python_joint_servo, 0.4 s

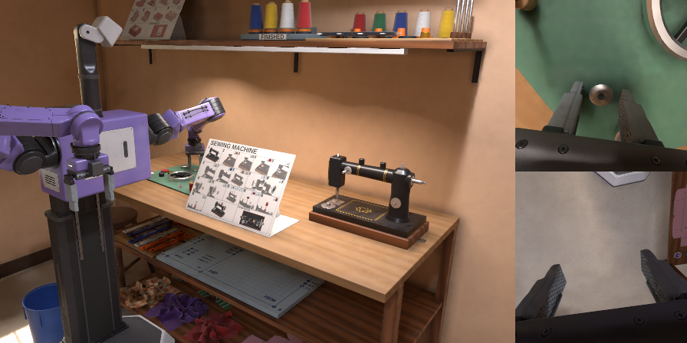R joints 151 58 49 129 -28 -102 90, 368 -211 1035, 0 0 -100, 0 100 0, 94. L joints 146 76 -118 83 95 -77 3, -190 675 826, 0 0 -100, -65 -76 0, 45. Torso joints 707. Base. Camera 1389 -773 1445, -60 74 -29, 78 63 1
right.servo_j([2.638, 1.020, 0.855, 2.256, -0.483, -1.773, 1.563])
right.gripper.move(0.094)
left.servo_j([2.546, 1.325, -2.054, 1.440, 1.661, -1.344, 0.060])
left.gripper.move(0.045)
torso.move(0.707)
base.move(0.000, 0.000, 0.000)

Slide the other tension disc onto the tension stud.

left.servo_j([2.545, 1.330, -2.045, 1.436, 1.656, -1.330, 0.058])
left.gripper.move(0.005)
